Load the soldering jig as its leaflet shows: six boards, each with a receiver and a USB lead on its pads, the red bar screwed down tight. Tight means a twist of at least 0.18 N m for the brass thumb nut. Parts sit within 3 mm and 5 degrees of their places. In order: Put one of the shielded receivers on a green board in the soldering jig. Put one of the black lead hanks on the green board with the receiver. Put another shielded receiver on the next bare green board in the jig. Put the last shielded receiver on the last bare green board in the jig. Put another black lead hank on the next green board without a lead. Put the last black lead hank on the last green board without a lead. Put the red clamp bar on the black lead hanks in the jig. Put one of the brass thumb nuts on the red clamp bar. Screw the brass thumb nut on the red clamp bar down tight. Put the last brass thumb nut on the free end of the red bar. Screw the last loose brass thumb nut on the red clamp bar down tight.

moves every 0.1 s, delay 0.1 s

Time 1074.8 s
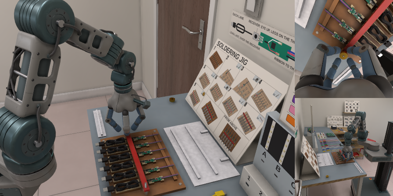C533 R478650439500600501401500486034t500474658i526500658m500527657r474500657e444539394

hold
Rt500505500i494500500m500496500r505500500
Rt500505500i494500500m500496500r505500500
Rt500501500i494500500m500496500r505500500
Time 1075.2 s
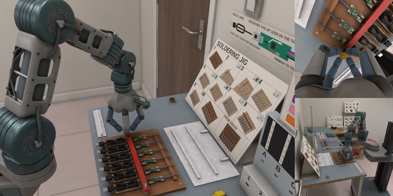C533 R478650439500600501401500487025t500479658i520500658m500523657r479500657e444539394

Ri499500499m500496500r500500499
R500500500500512500500m500496500r499500499
R500500500500535500500t500505498i492500497m500497499r506500498
R500500501500552500500t500511495i483500492m500488494r516500493
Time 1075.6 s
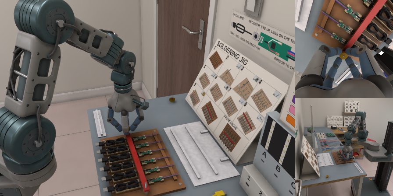C533 R478650439500600500400500500022t500479658i520500658m500520658r478500657e444539394

R500500501500557500500t500516492i475500487m500480488r524500488
R500500501500558500500t500517491i473500485m500477486r526500486
R500500500500558500500t500516492m500478487r525500486e500502500
R500500500500558500500i474500485
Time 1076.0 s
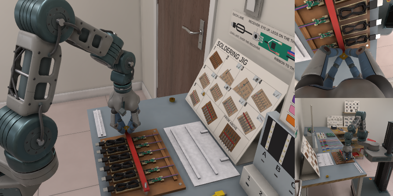C533 R478650439501600500434500575018t500481657i518500658m500518657r481500657e444539395

R500500500500558500500
R500500500500558501500
R500500500500558500500
R500500500500557500500
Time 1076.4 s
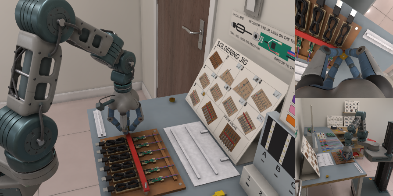C533 R478650440500600500513500599018t500481657i518500658m500518657r481500657e444539395

R500500499500557500500
R500500499500558500500e500501499
R500500499500558500500
R500500499501558500500
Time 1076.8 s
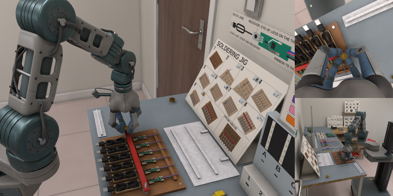C533 R478650440500600499583500555018t500481657i518500658m500518657r481500657e444539395

R500500499500558500500
R499500499500558500500
R499500499500558500500
R499500499500558500500
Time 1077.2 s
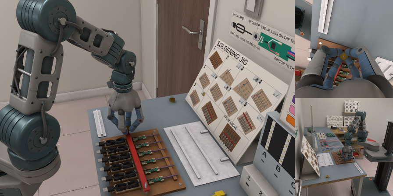C533 R478650440500600500596500473018t500481657i518500658m500518657r481500657e444539396

R499500499500557500500e499502497
R499500499500557500500
R499500499501558500500
R499500500500545500500
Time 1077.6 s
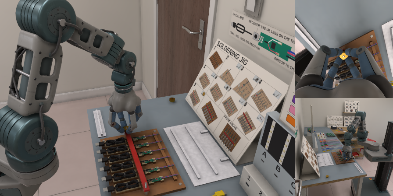C533 R478650440500600500543500410018t500481657i518500658m500518657r481500657e444539395

R499500500500522500500
hold
hold
Rt500511495i480500490m500483491r519500491
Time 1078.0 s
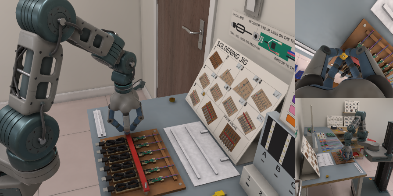C533 R478650440500600500514500401018t500481657i518500658m500518657r481500657e444539395

Rt500504498i493500497m500494497r507500497
Rt500499500i501500500m500501500r499500500
R499500500t500497500i503500500m500503500r497500500
Rt500495500i505500500m500505500r495500500
Rt500493500i508500499m500507500r493500500
Rt500496500m500505500r496500500
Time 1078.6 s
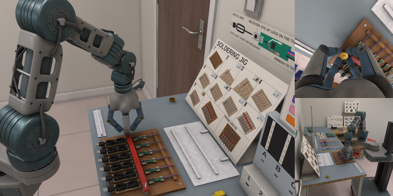C533 R478650440500600500514500401027t500477657i523500658m500523657r477500658e444539395

Ri503500499m500502500
R500500500500497500500
R500500500500477500500
R500500500500455500500
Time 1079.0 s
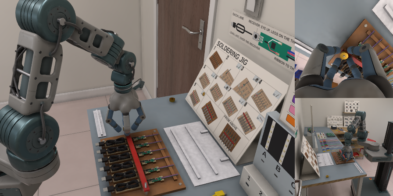C533 R478650440500600500520500402034t500474657i527500657m500526657r474500658e444539395

R500500500500444500500
R500500500500442500500
R500500500500442500500
R500500500500442500500
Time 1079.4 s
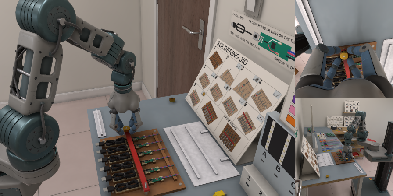C533 R478650440500600500585500447034t500474657i527500657m500526657r474500658e444539395

R500500500500443500500
R500500500499443500500
R500500500499442500500
R500500500500442500500
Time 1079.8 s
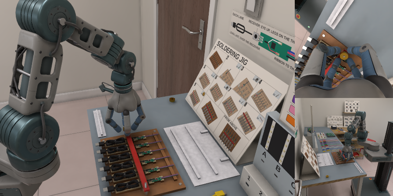C533 R478650440500600500596500529034t500474657i527500657m500526657r474500658e444539395

R500499500500442500500
R500499500500443500500e499504497
R500500500500443500500
R500500499500442500500
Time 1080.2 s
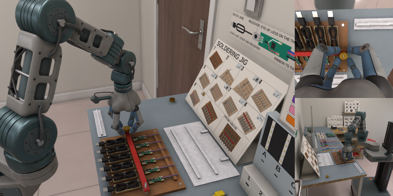C533 R478650440500600500550500587034t500474657i527500657m500526657r474500658e444539395

R500500500500442500500
R500500500500443500500
R500500500500443500500
R500500500500442499500
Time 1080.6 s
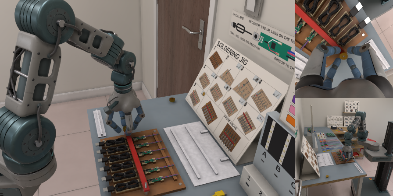C533 R478650439500600500458500591034t500474657i527500657m500526657r474500658e444539394

R500500500500442499500
R500500500500442500500
R500500500500442500500
R500500500500446500500
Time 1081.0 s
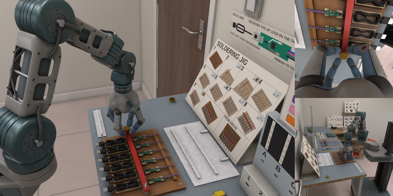C533 R478650439500600500404500527034t500474657i527500657m500526657r474500658e444539395

R500499500500466500500
hold
hold
hold
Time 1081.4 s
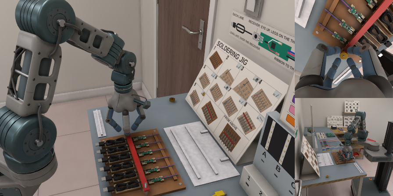C533 R478650440500600500401500486034t500474657i527500657m500526657r474500658e444539395

Rt500505500i495500500m500496500r505500500
hold
Rt500505500m500496500r505500500
Rt500505500i495500500m500496500r505500500
Rt500505500i495500500m500496500r505500500
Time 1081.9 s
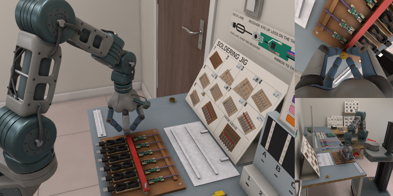C533 R478650440500600500401500487025t500478657i523500657m500523657r478500658e444539395

Rt500499500i495500500m500496500r503500500
R499501500500512500500t500502499i499500499m500499500r502500499
R500501500500535500500t500508496i490500495m500491496r511500494
R500501500500552500500t500514493i482500490m500483491r520500489e500502500
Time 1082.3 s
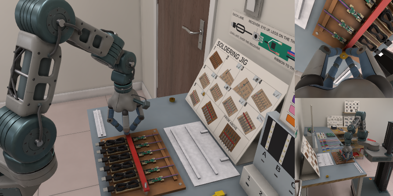C533 R478650440500600500400500493022t500479658i520500658m500520658r480500658e444539395

R500500499500557500500t500517491i476500486m500477487r525500486
R499500499500558500500
R499500500500558500500t500516492i477500487
R499500500500558500500
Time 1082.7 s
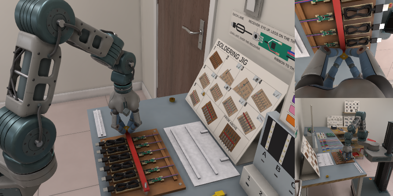C533 R478650440501600501419500559018t500481657i519500657m500519657r482500657e444539395

R499500500500558501500
R499500500500558501500e500501499
R499500500500557501500
R499500500500557500500
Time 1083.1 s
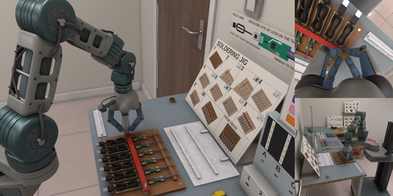C533 R478650440500600500503500600018t500481657i519500657m500519657r482500657e444539395

R499500500500558500500
R499500500500558500500
R499500500500558501500
R499500500500558501500
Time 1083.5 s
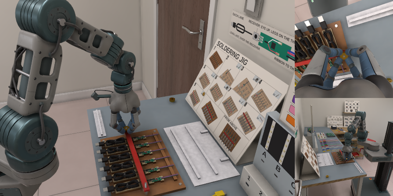C533 R478650439501600500577500564018t500482657i519500657m500519657r482500657e444539395

R499500500500558500500e500503499
R499500500500557500500
R500500500501557500500
R500500500501558500500
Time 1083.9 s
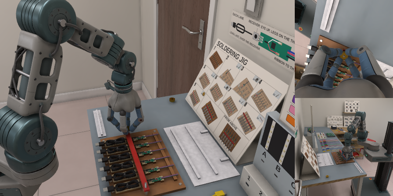C533 R478650439500600499599500484018t500482657i519500657m500519657r482500657e444540395

R500500500500558500500
R500500500500558500500
R500500500500558500500
R500500500500545500500
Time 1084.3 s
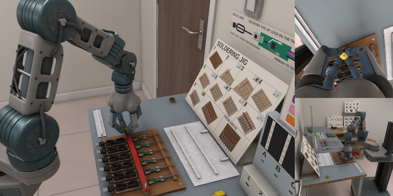C533 R478650440499600500552500415018t500482657i519500657m500519657r482500657e445539396

R500500500500522500500
hold
hold
R500500500500500500500t500511495i482499491m500483491r518499491
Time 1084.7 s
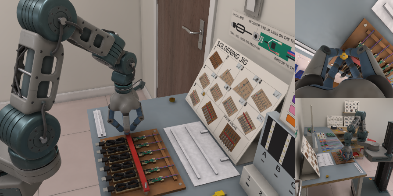C533 R478650440499600500514500401018t500482657i519500657m500519657r482500657e445539396

Rt500504498i494500497m500494497r506500497
Rt500499500i501500500m500501500r499500500
Rt500497500i503500500m500503500r497500500
Rt500495500i505500500m500505500r495500500
Rt500494500i506500500m500506500r493500500
Ri504500500r495500500
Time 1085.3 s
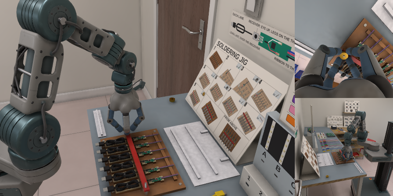C533 R478650440499600500514500401024t500479657i522500657m500521657r479500658e445539396

hold
R500500500500496500500
R500500500500476500500
R500499500500455500500
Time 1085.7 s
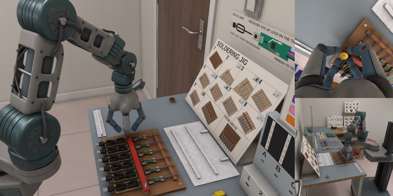C533 R478650440499600500516500401034t500473657i526500657m500526657r474500658e445539396

R500499500500445500500
R500500500500442500500
R500500500500442500500
R500500500500442500500
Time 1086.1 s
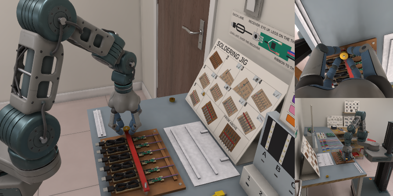C533 R478650440500600500579500438034t500473657i526500657m500527657r474500658e445539396

R500500500500442500500e499504497
R500500500500443500500
R500500499500443500500
R500500500500442500500
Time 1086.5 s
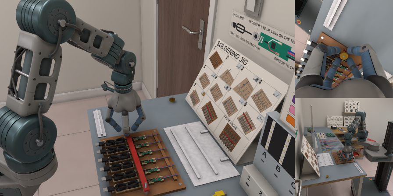C533 R478650439500600500598500519034t500473657i526500657m500527657r474500658e444540395

R500500500500442500500
R500499500500443500500
R500500500500443500500
R500500500500442500500
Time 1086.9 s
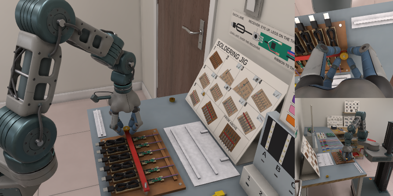C533 R478650439500600500550500586034t500473657i526500657m500527657r474500658e444539395

R500500500500442500500
R500500500500442500500
R500500500500442500500
R500500500500443499500
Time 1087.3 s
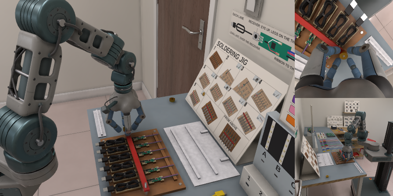C533 R478650440500600500467500594034t500473657i526500657m500527657r474500658e444539395

R500499500500443499500
R499499500500442500500
R500500500500442500500e499503497
R500500500500446499500
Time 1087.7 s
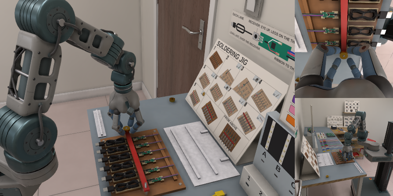C533 R478650440500600501407500537034t500473657i526500657m500527657r474500658e444539395

R500500499500466499500
R500500500
hold
hold
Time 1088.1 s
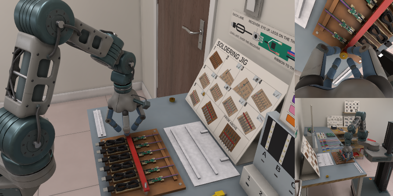C533 R478650440500600500401500486034t500473657i526500657m500527657r474500658e444540394

R500500500500500500500t500504500i496500500m500496500r505500500
hold
Rt500504500i496500500m500496500r505500500
Rt500504500i496500500m500496500r505500500
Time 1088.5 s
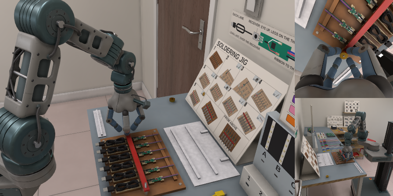C533 R478650440500600501401500486028t500477657i523500657m500524657r477500658e444540394

Rt500504500i496500500m500496500r505500500
Rt500504500i496500500m500496500r505500500
R500500500500504500500t500499500i501500500m500496500r500500499
R500500500500524500500t500504498i494500497m500495497r507500496
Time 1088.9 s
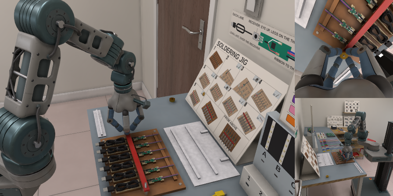C533 R478650440500600501401500487022t500480658i521500658m500520658r480500659e444540394

R500500500500545500500t500510495i485500493m500486493r516500492
R500500500500556500500t500516492i477500488m500479488r524500487
R500500500500558500500t500516492i477500487m500478487r525500486
R500500500500558500500t500515492
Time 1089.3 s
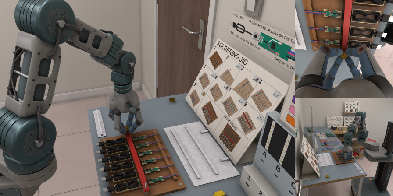C533 R478650440501600500414501550018t500481657i519500657m500518657r482500657e444540394

R500500499500558501500
R499499499500558501500m500479488
R499499500500557500500
R499500500500557500500e500502500
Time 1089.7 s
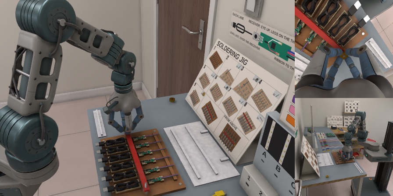C533 R478650440500600500481500598018t500481657i519500657m500518657r482500657e444539395

R499500500500558500500
R499499500500558500500
R499500500500558501500
R499500500501557501500
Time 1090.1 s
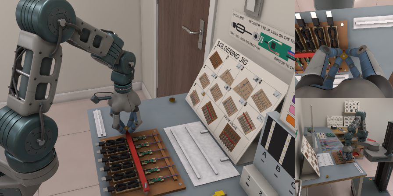C533 R478650440501600499562500578018t500481656i519500657m500518657r482500657e444539395

R499499500500557500500
R499500500500558500500
R499500500500558500500e499503497
R499499500500557500500
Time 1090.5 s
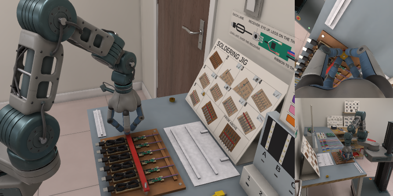C533 R478650440500600499600500505018t500481656i519500657m500518657r482500657e445539396

R499500500500558500500
R499500500500558500500
R499499500501558500500
R500500500501557500500
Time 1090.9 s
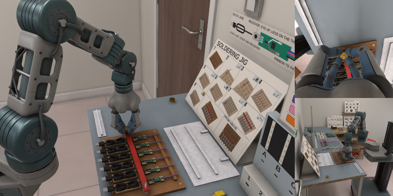C533 R478650439500600500569500428018t500481656i519500657m500518657r482500657e444539395

R500500500500553500500
R500500500500534500500
R500500500500513500500
hold
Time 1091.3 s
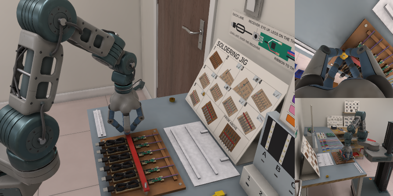C533 R478650439499600500514500401018t500481656i519500657m500518657r482500657e445539395

Rt500509496i484499492m500485492r517499491
Rt500507497i488500494m500489494r513500494
Rt500503499i496500498m500496498r505500498
Rt500499500i501500500m500501500r499500500
Rt500497500i503500500m500503500r497500500
R500500500t500495500i504500500m500504500r495500500
hold
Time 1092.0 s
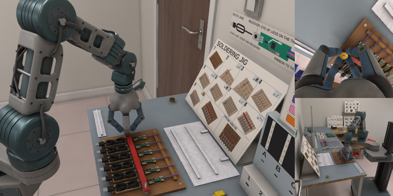C533 R478650439499600500514500401023t500479657i521500657m500521657r480500658e445539395

Ri503500500m500503500r496500500
Rt500499500i502500500m500503500r497500500
R500500500500496500500t500499500i502500500
R500500500500477500500
